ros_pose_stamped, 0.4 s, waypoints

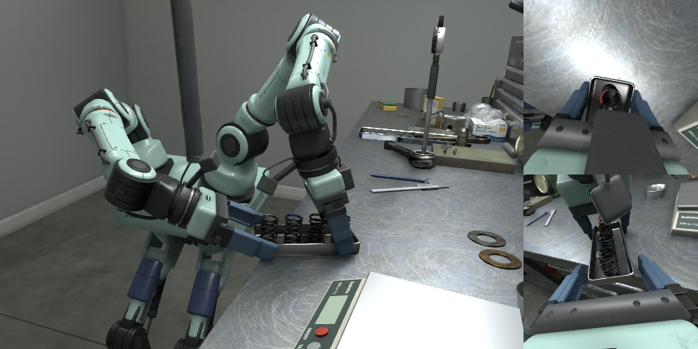R 331 365 20, -39 83 -40, 91 43 0, 94. L 278 479 19, -15 31 -94, 90 43 0, 75. Camera 946 559 337, -90 -29 -31, -32 95 4
right_pose: {position: {x: 0.3311, y: 0.3650, z: 0.0199}, orientation: {x: -0.447, y: -0.706, z: -0.296, w: 0.463}}
right_gripper: {position: 0.0937}
left_pose: {position: {x: 0.2775, y: 0.4788, z: 0.0187}, orientation: {x: -0.528, y: -0.831, z: -0.093, w: 0.148}}
left_gripper: {position: 0.0746}

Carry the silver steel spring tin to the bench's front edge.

right_pose: {position: {x: 0.3398, y: 0.3454, z: 0.0243}, orientation: {x: -0.458, y: -0.703, z: -0.298, w: 0.455}}
left_pose: {position: {x: 0.2766, y: 0.4784, z: 0.0187}, orientation: {x: -0.521, y: -0.836, z: -0.091, w: 0.148}}
left_gripper: {position: 0.0640}
